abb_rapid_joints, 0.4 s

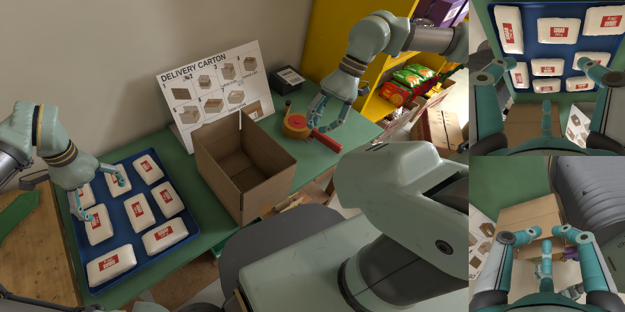R joints 138 57 -124 113 -69 87 53, 390 -222 258, -9 42 -91, -82 49 30, 20, tips 0 -18 146, 16 9 147, -15 9 147. L joints 126 60 -119 102 -108 109 42, 457 372 194, 0 0 -100, 78 62 0, 106, tips 0 61 147, 53 -31 147, -53 -31 146. Torso joints 272. Base. Camera 24 168 733, 58 -23 -78, -39 -92 -2
T_ROB_R: MoveAbsJ [138.2,56.8,-124.4,113.0,-69.5,87.5,53.0], vmax, fine, tool0;
T_ROB_R: g_MoveTo 19.5;
T_ROB_R: Set_thumb [0.0,-17.9,146.3];
T_ROB_R: Set_index [15.5,8.8,146.8];
T_ROB_R: Set_middle [-15.2,8.8,146.6];
T_ROB_L: MoveAbsJ [125.8,59.9,-118.5,102.4,-107.9,108.9,41.7], vmax, fine, tool0;
T_ROB_L: g_MoveTo 106.5;
T_ROB_L: Set_thumb [0.0,61.4,147.0];
T_ROB_L: Set_index [52.8,-30.7,147.0];
T_ROB_L: Set_middle [-53.0,-30.7,146.3];
Set_torso [271.9];
Set_base [0.0,0.0,0.0];

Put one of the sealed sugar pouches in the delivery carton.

T_ROB_R: Set_thumb [0.0,-18.1,146.4];
T_ROB_R: Set_index [15.2,8.5,146.7];
T_ROB_R: Set_middle [-15.4,9.0,146.8];
T_ROB_L: MoveAbsJ [117.9,57.2,-112.2,105.2,-109.0,105.8,84.6], vmax, fine, tool0;
T_ROB_L: g_MoveTo 106.6;
T_ROB_L: Set_thumb [0.0,61.5,146.9];
T_ROB_L: Set_index [53.1,-30.7,146.8];
T_ROB_L: Set_middle [-53.1,-30.6,146.7];
Set_base [0.0,-0.1,0.0];
